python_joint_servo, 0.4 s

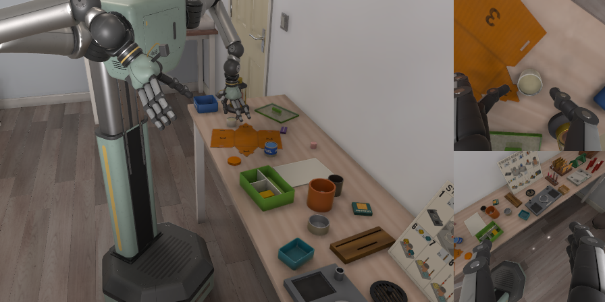R joints 51 107 -25 136 -60 11 -147, 461 -376 495, 65 20 -73, 24 -97 -5, 126, tips 0 -75 145, 23 74 147, 0 74 147, -23 74 147. L joints 76 110 -131 127 -39 -24 72, 156 459 64, 2 -1 -100, -93 36 -2, 68, tips 0 44 145, 23 -100 131, 0 -42 146, -23 -103 129. Torso joints 856. Base. Camera 1017 -1109 903, -42 75 -51, 87 50 1
right.servo_j([0.896, 1.875, -0.431, 2.370, -1.048, 0.184, -2.560])
right.gripper.move(0.126)
right.move_thumb(0.000, -0.075, 0.145)
right.move_index(0.023, 0.074, 0.147)
right.move_middle(0.000, 0.074, 0.147)
right.move_ring(-0.023, 0.074, 0.147)
left.servo_j([1.335, 1.916, -2.284, 2.223, -0.686, -0.428, 1.261])
left.gripper.move(0.068)
left.move_thumb(0.000, 0.044, 0.145)
left.move_index(0.023, -0.100, 0.131)
left.move_middle(0.000, -0.042, 0.146)
left.move_ring(-0.023, -0.103, 0.129)
torso.move(0.856)
base.move(0.000, 0.000, 0.000)

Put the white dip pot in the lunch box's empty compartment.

right.servo_j([0.897, 1.876, -0.432, 2.370, -1.048, 0.185, -2.560])
left.servo_j([1.247, 1.818, -2.317, 2.163, -0.539, -0.424, 1.257])
left.move_index(0.023, -0.103, 0.129)
left.move_middle(0.000, -0.042, 0.147)
